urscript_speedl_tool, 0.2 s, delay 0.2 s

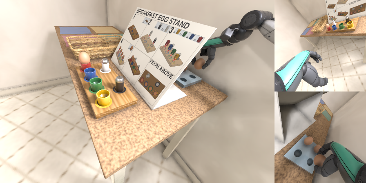R 323 210 490, 13 99 7, -52 1 85, 37, tips 15 20 124, 24 71 125, 6 74 125, -11 43 56, -22 42 52. L -420 116 20, 1 100 1, -5 1 -100, 62, tips 15 -8 124, 24 -85 126, 6 -85 125, -10 -41 66, -22 -39 59. Base. Head -18 20. Camera 1105, 7 65 76, 99 -11 0

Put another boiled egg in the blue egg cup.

speedl(in_tool([-0.010, -0.007, -0.197, 0.00, 0.06, 0.00]), a=5) # right
rq_move(195) # right
set_thumb([0.000, 0.000, 0.000]) # right
set_index([0.000, 0.000, 0.000]) # right
set_middle([0.000, 0.000, 0.000]) # right
set_ring([0.000, 0.000, 0.000]) # right
set_little([0.000, 0.000, 0.000]) # right
speedl(in_tool([0.000, 0.000, 0.000, 0.00, 0.00, 0.00]), a=5) # left
rq_move(89) # left
set_thumb([0.000, 0.000, 0.000]) # left
set_index([0.000, 0.000, 0.000]) # left
set_middle([0.000, 0.000, 0.000]) # left
set_ring([0.000, 0.000, 0.000]) # left
set_little([0.000, 0.000, 0.000]) # left
set_base([0.000, 0.000, 0.00])
set_head([0.00, 0.00])
